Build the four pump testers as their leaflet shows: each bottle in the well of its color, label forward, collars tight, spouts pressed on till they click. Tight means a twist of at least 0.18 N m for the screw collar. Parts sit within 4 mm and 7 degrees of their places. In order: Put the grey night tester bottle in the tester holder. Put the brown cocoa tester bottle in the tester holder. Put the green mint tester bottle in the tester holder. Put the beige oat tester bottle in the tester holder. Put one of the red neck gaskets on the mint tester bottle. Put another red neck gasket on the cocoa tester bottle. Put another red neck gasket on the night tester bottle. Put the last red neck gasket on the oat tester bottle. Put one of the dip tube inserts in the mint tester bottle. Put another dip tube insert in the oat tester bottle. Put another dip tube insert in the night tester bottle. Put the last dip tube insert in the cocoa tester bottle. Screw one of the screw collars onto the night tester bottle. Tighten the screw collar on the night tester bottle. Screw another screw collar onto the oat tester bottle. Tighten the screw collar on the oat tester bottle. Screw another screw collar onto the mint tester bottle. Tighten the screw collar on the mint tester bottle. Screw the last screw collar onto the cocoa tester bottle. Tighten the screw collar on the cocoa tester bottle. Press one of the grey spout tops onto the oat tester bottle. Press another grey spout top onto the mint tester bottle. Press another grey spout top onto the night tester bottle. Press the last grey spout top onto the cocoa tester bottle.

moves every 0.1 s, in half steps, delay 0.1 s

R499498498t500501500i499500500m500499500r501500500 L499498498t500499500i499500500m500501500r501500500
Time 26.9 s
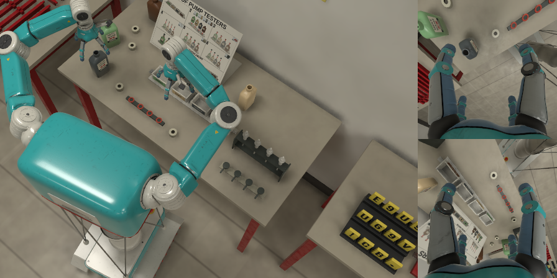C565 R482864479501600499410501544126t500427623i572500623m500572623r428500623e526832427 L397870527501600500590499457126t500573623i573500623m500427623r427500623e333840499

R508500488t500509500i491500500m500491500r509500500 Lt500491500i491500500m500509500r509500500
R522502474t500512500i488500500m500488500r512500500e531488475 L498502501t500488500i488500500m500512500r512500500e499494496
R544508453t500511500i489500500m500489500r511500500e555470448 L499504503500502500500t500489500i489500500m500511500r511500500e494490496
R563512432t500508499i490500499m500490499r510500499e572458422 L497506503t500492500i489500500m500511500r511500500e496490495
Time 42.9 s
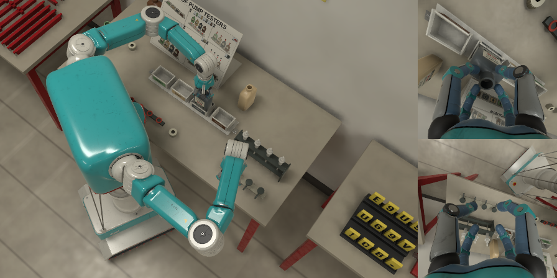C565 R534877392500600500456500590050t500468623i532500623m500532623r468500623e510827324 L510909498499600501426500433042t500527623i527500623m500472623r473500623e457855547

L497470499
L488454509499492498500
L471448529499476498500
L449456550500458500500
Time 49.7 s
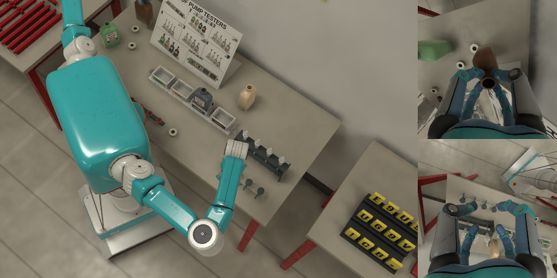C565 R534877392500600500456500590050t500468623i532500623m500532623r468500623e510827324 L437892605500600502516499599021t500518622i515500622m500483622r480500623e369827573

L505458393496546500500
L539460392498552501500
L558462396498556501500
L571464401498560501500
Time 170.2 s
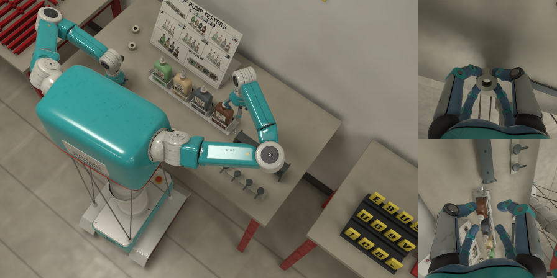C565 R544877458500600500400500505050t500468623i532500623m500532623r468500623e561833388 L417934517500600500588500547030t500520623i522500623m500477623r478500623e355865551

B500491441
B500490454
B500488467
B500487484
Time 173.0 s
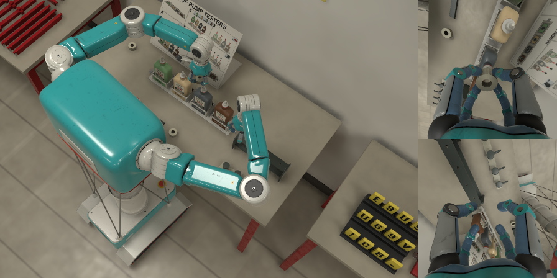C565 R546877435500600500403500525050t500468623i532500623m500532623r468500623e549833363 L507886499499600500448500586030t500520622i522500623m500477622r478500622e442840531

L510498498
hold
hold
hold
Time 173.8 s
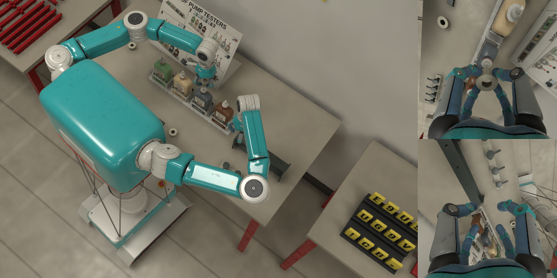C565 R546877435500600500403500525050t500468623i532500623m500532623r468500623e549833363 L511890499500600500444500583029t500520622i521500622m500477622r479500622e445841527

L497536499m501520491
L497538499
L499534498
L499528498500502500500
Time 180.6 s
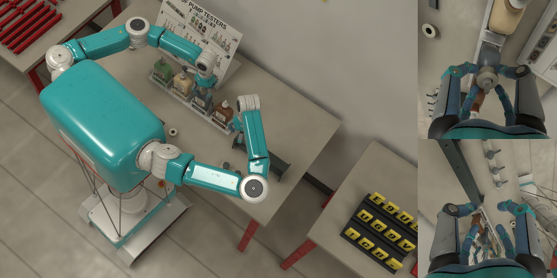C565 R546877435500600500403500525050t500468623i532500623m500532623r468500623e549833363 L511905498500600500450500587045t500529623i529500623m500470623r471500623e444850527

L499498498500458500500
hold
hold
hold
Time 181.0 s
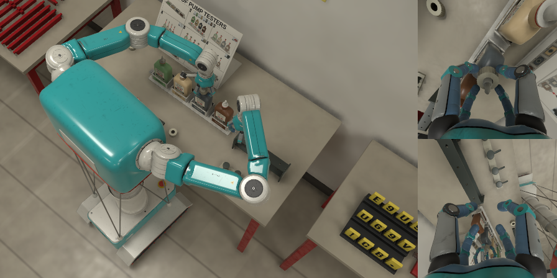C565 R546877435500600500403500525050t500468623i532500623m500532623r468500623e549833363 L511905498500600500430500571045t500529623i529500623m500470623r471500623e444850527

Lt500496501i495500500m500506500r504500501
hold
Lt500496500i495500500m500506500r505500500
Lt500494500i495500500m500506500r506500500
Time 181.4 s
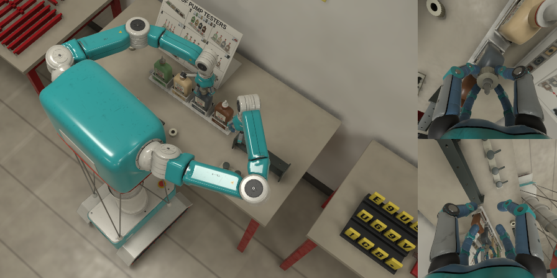C565 R546877435500600500403500525050t500468623i532500623m500532623r468500623e549833363 L511905498500600500430500572036t500525624i525500623m500475624r474500624e444850527

Lt500494500i495500500m500506500r506500500
Lt500499500i499500500m500506500r506500500
Lt500496498i494500498m500506498r506500498
Lt500490495i486500494m500514493r513500494
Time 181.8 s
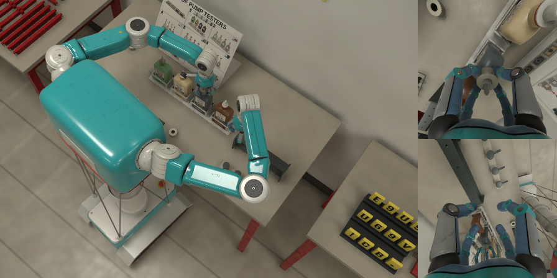C565 R546877435500600500403500525050t500468623i532500623m500532623r468500623e549833363 L511905498500600500430500572032t500524624i524500624m500478624r478500624e444850527

Lt500485493i480500490m500519489r519500490
Lt500488495i484500493m500516492r515500493
L497498499500514500500m500515493
L499498498500542500500
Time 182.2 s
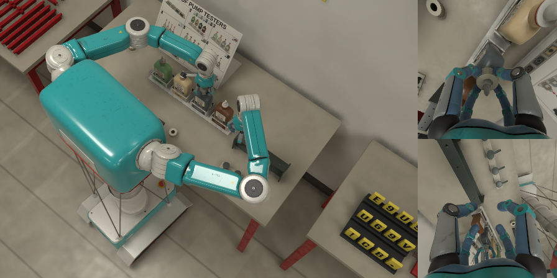C565 R546877435500600500403500525050t500468623i532500623m500532623r468500623e549833363 L511906498500600500431500572030t500522623i522500623m500479623r479500623e444850527

L500498500500574500500
L500498500500600500500
L498498501500612500500
L497498499500616500500
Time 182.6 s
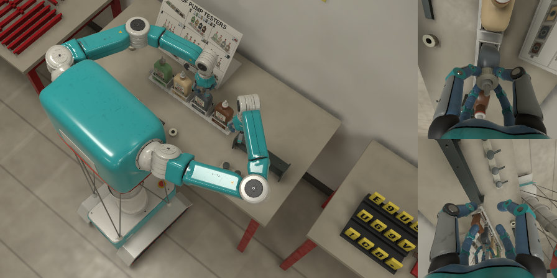C565 R546877435500600500403500525050t500468623i532500623m500532623r468500623e549833363 L511906499500600500483500599030t500522623i522500623m500479623r478500623e444849527

L497498499500618500500m500516493r516500493
L499498498500618500500t500488495i484500493
L499498498500618500500r516501492
L500498500501618502500
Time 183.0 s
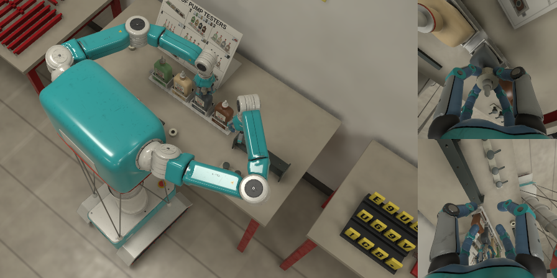C565 R545877435500600500403500525050t500468623i532500623m500532623r468500623e549833363 L511906498500600500572499569030t500522623i522500623m500479623r479500623e444848527

L500498500501616502500
L499498498500618500500i483501492r516501492
L499498498500618500500
L498498501500618500500
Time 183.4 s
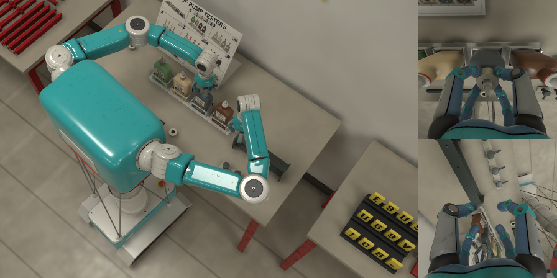C565 R546877435500600500403500525050t500468623i532500623m500532623r468500623e549833363 L511906498500600501600500500030t500522623i522500623m500479623r479500623e444848527

L499498498498618501500t500487494i482501492m501517492r517501492
L499498498498618501500
L499498498500618500500
L498498501500618500500
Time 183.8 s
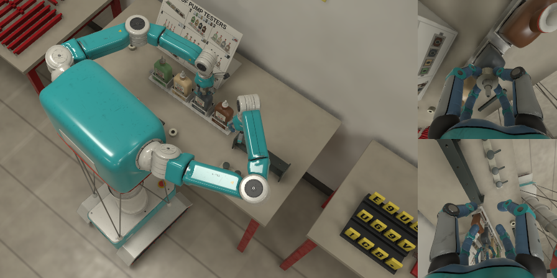C565 R546877435500600500403500525050t500468623i532500623m500532623r468500623e549833363 L511906498500600500564500424030t500522623i522500623m500479623r479500623e444848528

L500498500500618500500
L499498498500618500500
L499498498500618500500
L499498498500618500500
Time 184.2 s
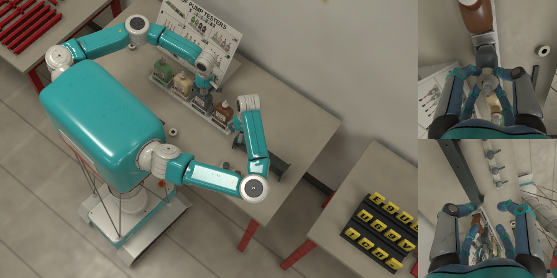C565 R546877435500600500403500525050t500468623i532500623m500532623r468500623e549833363 L511906498501600500472500404030t500522623i522500623m500479623r479500623e444847528

L500498500501618502500
L497498499501618502500
L497498499500618500500t500486494i480501491m501520491r519501491
L500498500500618500500i480501491m501520491r519501491
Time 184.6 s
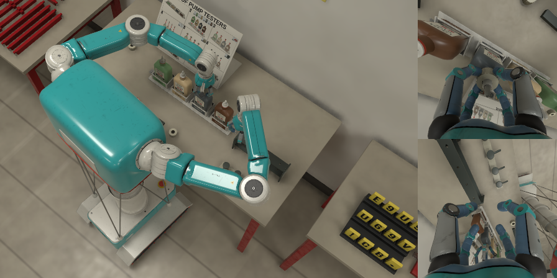C565 R546877435500600500403500525050t500468623i532500623m500532623r468500623e549833363 L511906498500600500414500450030t500522623i522500623m500479623r479500623e444847527

L500498500501606502500i480501491m501520491r519501491
L499498498501588502500i480501490m501520490r519501490
L499498498500560500500t500485493i480501490m501520490r520501490
L497498499500528500500i479501490m501521490r520501490
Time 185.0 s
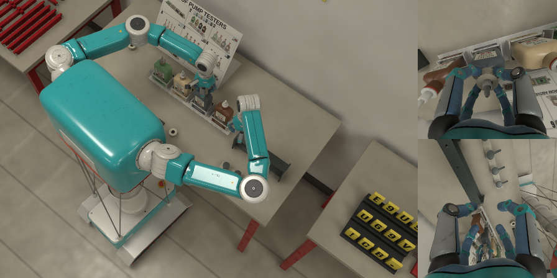C565 R546877435500600500403500525050t500468623i532500623m500532623r468500623e549833363 L511906498500600500403500523030t500522623i522500623m500479623r479500623e445847527

Li479501490m501521489r520501490
Li479501490m501521489r520501490
L500498500500500500500
Li479501490m501521490r520501490
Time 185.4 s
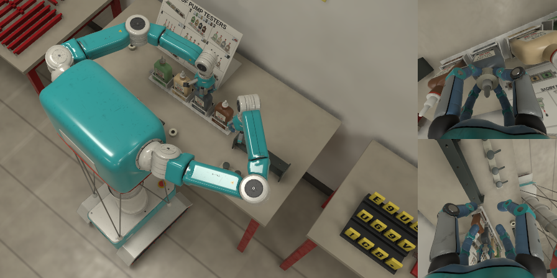C565 R546877435500600500403500525050t500468623i532500623m500532623r468500623e549833363 L511906499500600500403500526029t500522623i522500623m500479623r479500623e445847527

Li479501490m501521490r520501490
Li479501490m501521490r520501490
L499496498500498500500t500492497i489501496m501511496r511501496
L499496498500496500500t500499500i499500500m500501500r501500500
L499496498500488500500t500502500i501500500m500499500r499500500
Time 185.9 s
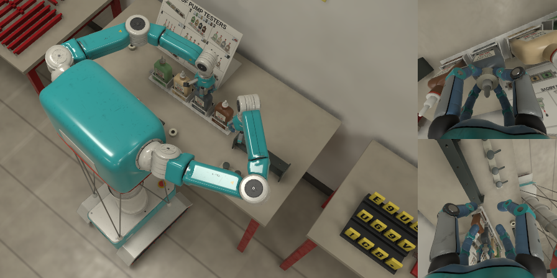C565 R546877435500600500403500525050t500468623i532500623m500532623r468500623e549833363 L511906499500600500403500525030t500522623i522500623m500479623r479500623e445847527

L499496498500476500500t500503500i503500500m500498500r497500500
L500496500501456497500t500503499i503500499m500497499r497500499e497508503
L498496501501432497500t500505500i505500500m500493500r495500500
L497498499500412500500t500504500m500494500r495500500
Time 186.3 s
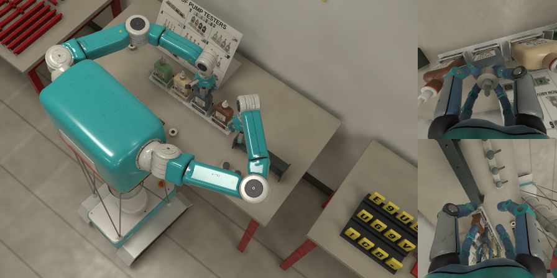C565 R546877435500600500403500525050t500468623i532500623m500532623r468500623e549833363 L511906499500600500400500506035t500526623i525500623m500477623r476500623e444847527

L499498498500396500500t500502500
L499496498500390500500
L497496499502388499500
L497496499501388497500
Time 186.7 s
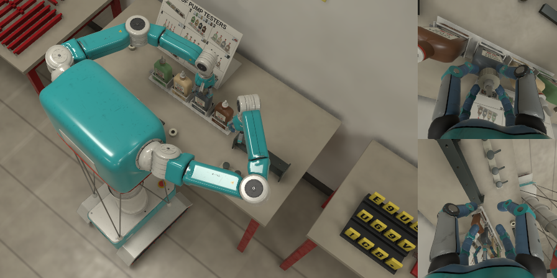C565 R546877435500600500403500525050t500468623i532500623m500532623r468500623e549833363 L511906499500600500428500431044t500529623i529500623m500471623r471500623e444848527

L499498498501386497500
L500498500499386498500
L499498498500388500500
L497496499500386500500
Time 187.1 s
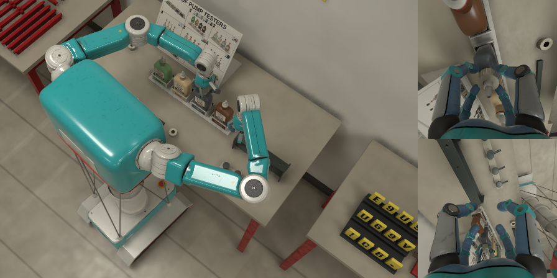C565 R546877435500600500403500525050t500468623i532500623m500532623r468500623e549833363 L511906499501600500493500400044t500529623i529500623m500471623r471500623e444847528

L499496498499386498500
L500498500501386497500e498508501
L497498499500388500500
L497498499500386500500
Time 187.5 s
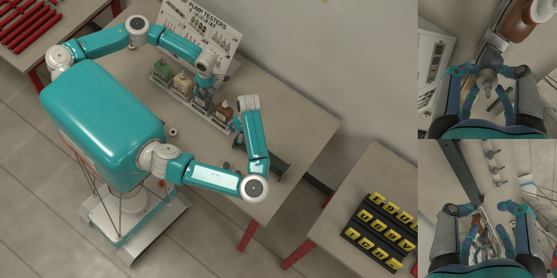C565 R546877435500600500403500525050t500468623i532500623m500532623r468500623e549833363 L511906499501600500576500436044t500529623i529500623m500471623r471500623e444848527

L499498498502386499500
L499498498502386499500
L499496498499386498500
L499496498499386498500
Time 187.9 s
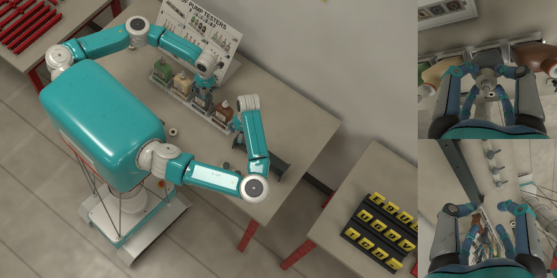C565 R546877435500600500403500525050t500468623i532500623m500532623r468500623e549833363 L511906499500600501599500514044t500529623i529500623m500471623r471500623e444849527

L498498501500388500500
L499498498500388500500
L499498498502386499500
L499498498502386499500e499510498
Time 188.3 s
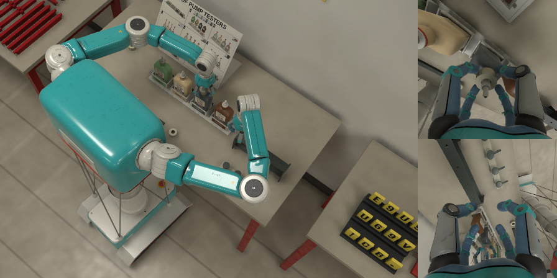C565 R546877435500600500403500525050t500468623i532500623m500532623r468500623e549833363 L511906498500600500556500583044t500529623i529500623m500471623r471500623e444849527

L497496499499388498500
L497498499499398498500
L500496500500414500500
L499498498500442500500
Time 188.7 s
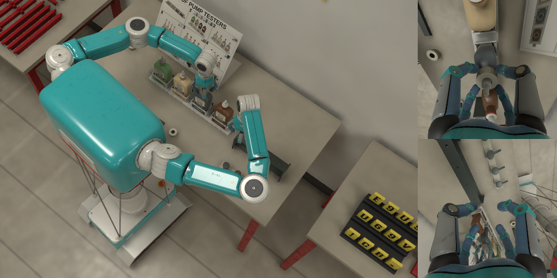C565 R545877435500600500403500525050t500468623i532500623m500532623r468500623e549833363 L511906499500600500481500598044t500529623i529500623m500471623r471500623e444850527

L499496498500474500500
hold
hold
hold
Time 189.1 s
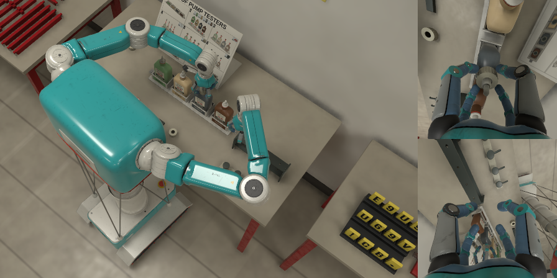C565 R546877435500600500403500525050t500468623i532500623m500532623r468500623e549833363 L511906499500600500463500593044t500529623i529500623m500471623r471500623e444850527

Lt500495500i495500500m500506500r505500500
hold
Li495500500m500506500r505500500
Lt500495500i495500500m500506500r505500500
Lt500495500i499500500m500506500r505500500
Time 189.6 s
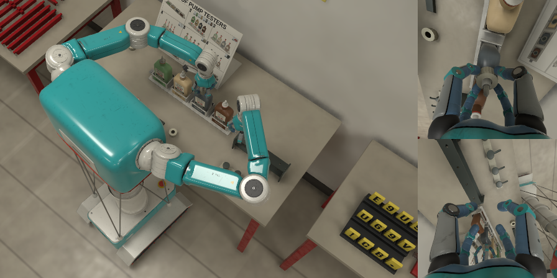C565 R546877435500600500403500525050t500468623i532500623m500532623r468500623e549833363 L511906499500600500463500593034t500524623i524500623m500477624r476500623e444850527

Lt500501500m500506500r505500500
Lt500498499i497500499m500503499r502500499
Lt500492497i488500496m500511495r509500496
Lt500486495i482500493m500516492r515500493
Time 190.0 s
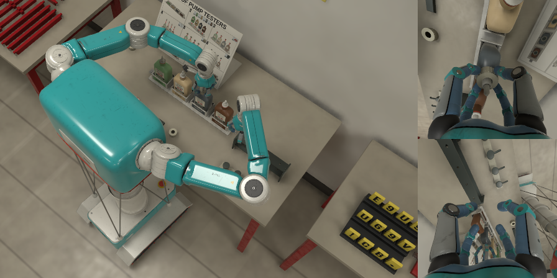C565 R546877435500600500403500525050t500468623i532500623m500532623r468500623e549833363 L511906499500600500463500593031t500524623i523500623m500479624r478500623e444850527

Li483500493m500516492
L499498498500514500500
L499500498500540500500m500516492r515500493
L499500498500570500500t500488495
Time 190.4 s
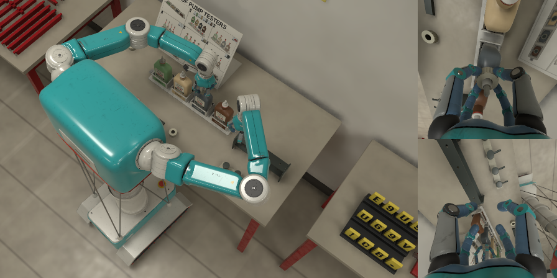C565 R545877435500600500403500525050t500468623i532500623m500532623r468500623e549833363 L511906499500600500476500597030t500522623i522500623m500479623r479500623e444850527

L497500499500594500500t500487494i482500492m500518492r516500493
L499500498500606500500t500486493i480500490m500520490r518500491
L500500500500610500500t500484492i478501489m500522489r520501490
L500500500500612500500
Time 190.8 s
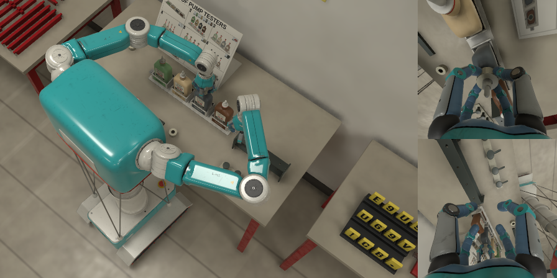C565 R545877435500600500403500525050t500468623i532500623m500532623r468500623e549833363 L511906498500600500548500588029t500522623i522500623m500479623r479500623e444849527

L500500500500612500500t500485493
L499500498500612500500r520501490
L499500498500612500500
L500500500500612500500
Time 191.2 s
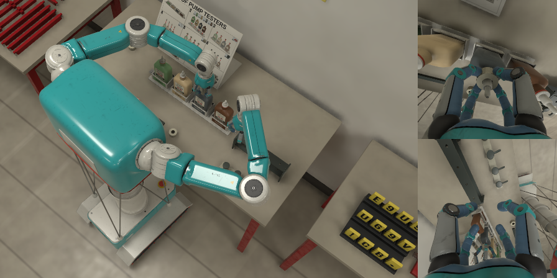C565 R545877435500600500403500525050t500468623i532500623m500532623r468500623e549833363 L511906498500600501597499524029t500522623i522500623m500479623r479500622e444849527

L500500500501612502500
L500500500501612502500
L499500498500610500500
L499500498500610500500
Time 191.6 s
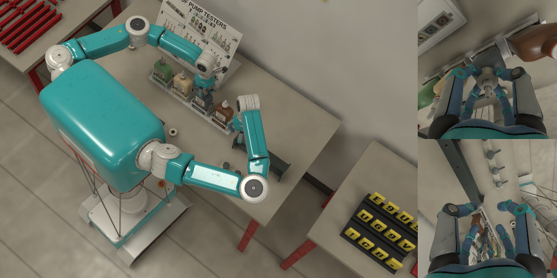C565 R545877435500600500403500525050t500468623i532500623m500532623r468500623e549833363 L511906499500600501589500454029t500522623i522500623m500479623r479500622e444848527

L500500500498610501500
L500500500498612501500
L500500500500612500500
L499500498500612500500
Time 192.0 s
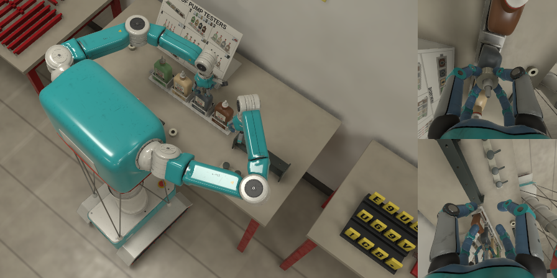C565 R545877435500600500403500525050t500468623i532500623m500532623r468500623e549833363 L511906499501600500517500401029t500522623i522500623m500479623r479500622e444847528

L499500498500612500500
L499500498500602500500
L500500500500584500500
L500498500501556502500
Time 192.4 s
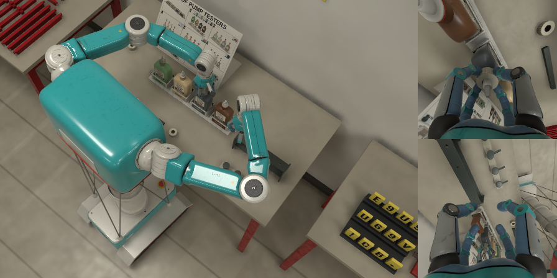C565 R545877435500600500403500525050t500468623i532500623m500532623r468500623e549833363 L511907499501600500447500415029t500522623i522500623m500479623r479500622e444847528

L499498498500526500500
hold
Li479501490r520501491
Li479501490r520501491
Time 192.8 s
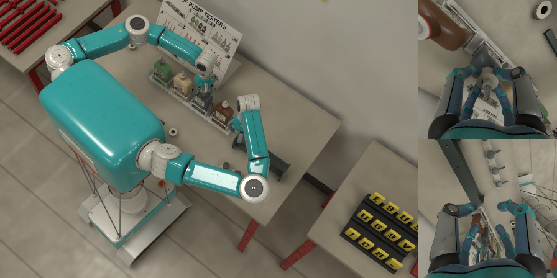C565 R545877435500600500403500525050t500468623i532500623m500532623r468500623e549833363 L511907498501600500437500422029t500522623i522500623m500479623r479500623e444847528

Li479501490r520501491
L497498499500504500500i479501490m501522489r520501491
L497498499500526500500i479501490m501522489r520501491
L500500500500550500500i479501490m501522489r520501491
L500498500500572500500i479501489m501522489r520501490
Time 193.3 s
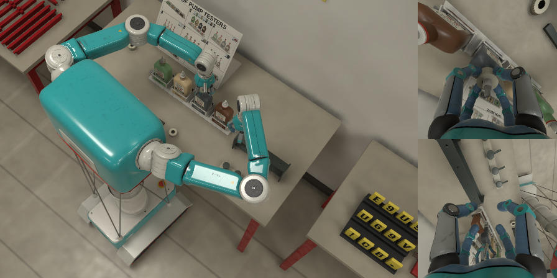C565 R546877435500600500403500525050t500468623i532500623m500532623r468500623e549833363 L511907499500600500428500430029t500522623i522500623m500479623r479500623e444847528

L499498498501590502500i479501490m501522489r520501490
L499498498501598502500i479501490m501522489r520501490
L499498498500598500500i478502490m501520490r519502491
L497498499500584500500i479502490m501520490r519502491
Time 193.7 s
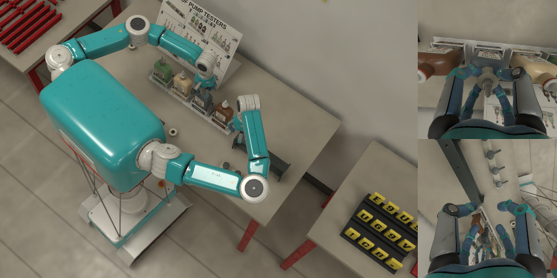C565 R546877435500600500403500525050t500468623i532500623m500532623r468500623e549833363 L511907499500600500400500495029t500523623i522500623m500480623r479500623e445847527

L497498499500568500500i479502490m501520490r519502491
L497498499500542500500t500483492i479502490m501520490r520502490
Li481502491m501517491r520502490
Li481502491m501516492r520502490
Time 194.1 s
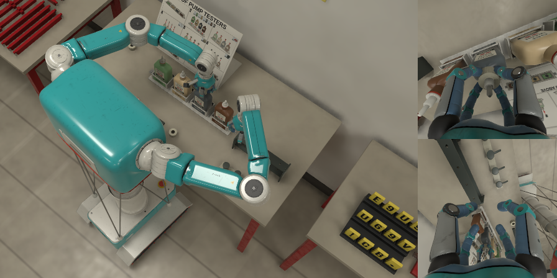C565 R546877435500600500403500525050t500468623i532500623m500532623r468500623e549833363 L511907498500600500403500525029t500525624i521500623m500482622r478500623e444847527

Li481503491m501516492r520503490
Lt500486494i486502493m500513494r516502493
Lt500495498i495501498m500504498r506501498
Lt500501500i501500500m500499500r499500500
Lt500502500i502500500m500498500r498500500
Lt500503500i503500500m500497500r497500500
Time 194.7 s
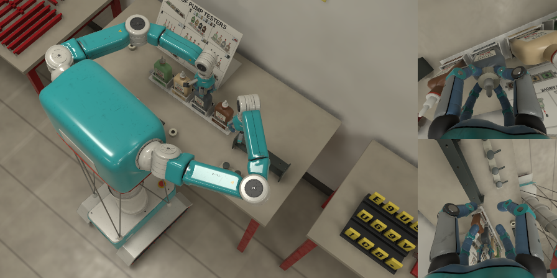C565 R546877435500600500403500525050t500468623i532500623m500532623r468500623e549833363 L511907499500600500403500526031t500525624i522500623m500480623r477500623e444847527

Lt500504500i504500500m500497500r496500500
Lt500507500i508500500m500489500r492500500
Lt500504500
hold
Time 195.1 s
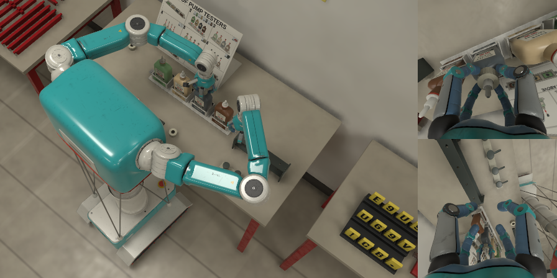C565 R546877435500600500403500525050t500468623i532500623m500532623r468500623e549833363 L511907499500600500404500527044t500531624i528500623m500474623r471500623e444847527

Lr498500500
L499494498
L499476498
L498454501500496500500e501484502
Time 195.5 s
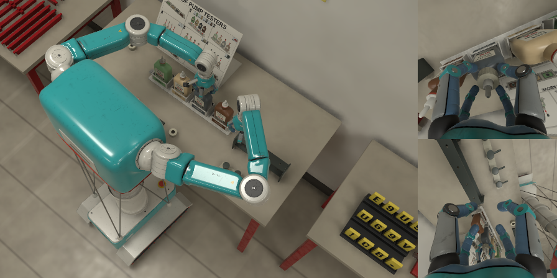C565 R546877435500600500403500525050t500468623i532500623m500532623r468500623e549833363 L511907499500600500404500527050t500532624i531500623m500468623r468500623e444847527

L489438511500482500500
L478434526500468500500
L455448554500452500500
L433470580500438500500
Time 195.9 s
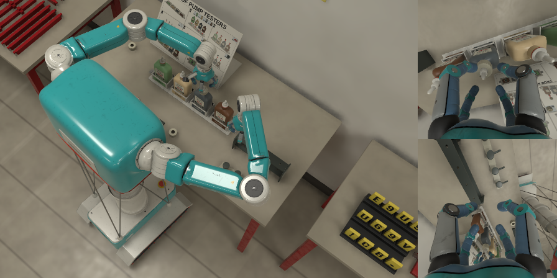C565 R546877435500600500403500525050t500468623i532500623m500532623r468500623e549833363 L509895501500600500401500514051t500532624i531500623m500468623r468500623e442841531

L420486596500428500500
L419494599500422500500
L417498599500414500500
L417498599500410500500
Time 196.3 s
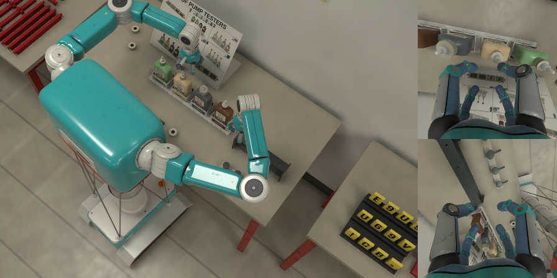C565 R545877435500600500403500525050t500468623i532500623m500532623r468500623e549833363 L494891521501600500407501464051t500532624i531500623m500468623r468500623e426839549

L417498599500406500500
L417498599500402500500
L419498599501400502500
L419500599501398502500
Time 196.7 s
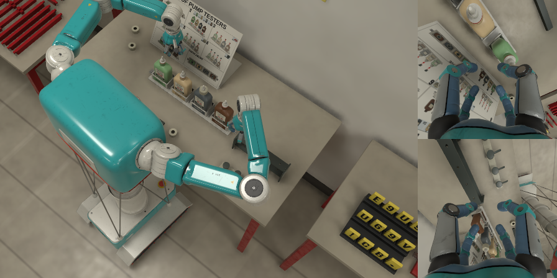C565 R546877435500600500403500525050t500468623i532500623m500532623r468500623e549833363 L476892543501600500452501412051t500532624i531500623m500468623r468500623e405839561

L417502599500396500500
L419504599500398500500
L419504599500398500500
L419506599500400500500
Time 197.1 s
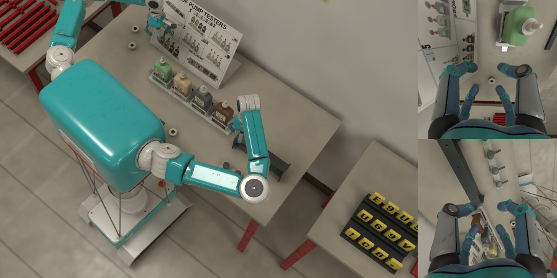C565 R545877435500600500403500525050t500468623i532500623m500532623r468500623e549833363 L459892565501600500526500404051t500532624i531500623m500468623r468500623e385838565

L417510601500402500500
L420518598503404501500
L432540583503412501500
L442564570500418500500
